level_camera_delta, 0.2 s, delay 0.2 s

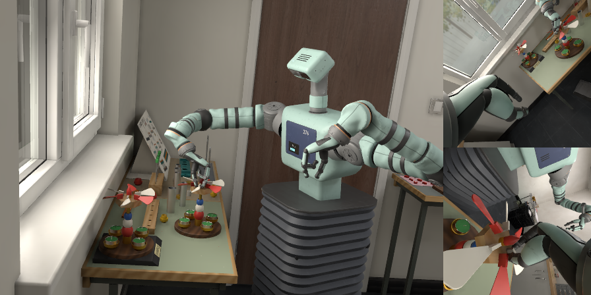R -31 511 1546, 1 93 -38, 96 -11 -26, 3, tips 13 28 105, 13 50 105, 5 38 54. L 284 347 1225, -1 100 0, 100 1 2, 7, tips 13 -25 105, 13 -54 106, 5 -37 62. Base. Camera 689, 2 23 97, 100 -9 0

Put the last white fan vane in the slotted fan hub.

R500495501500500500502t500497500i499502500m500498507 L500500500500500500499t500500500i500500500m500500499 B500500500
